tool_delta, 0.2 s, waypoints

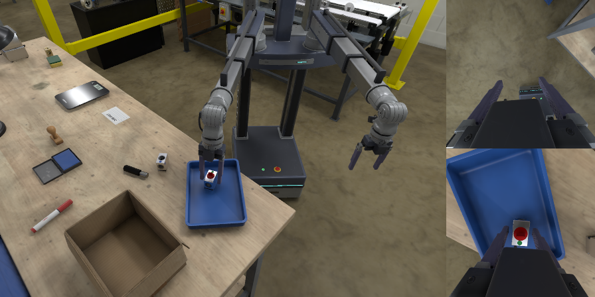R -42 722 602, -6 98 -19, -95 0 31, 53. L 511 726 662, 0 100 0, -100 0 -2, 80. Camera 1663, 0 69 72, 100 0 0

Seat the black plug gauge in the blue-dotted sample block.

R503500485500500500500 L500500485500500500500
